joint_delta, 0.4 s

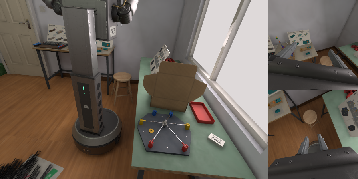R joints 131 11 -106 132 -69 4 29, 446 -94 1221, 42 0 -91, 0 -100 0, 30. L joints -5 117 14 144 -27 -34 -57, 505 352 1339, 93 -17 -33, -25 -95 -21, 110. Torso joints 854. Base. Camera -1022 -584 1395, 84 16 -52, 23 -97 7

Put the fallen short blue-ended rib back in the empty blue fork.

R500502500502500499499500 L489491523500480500507500 B451496597
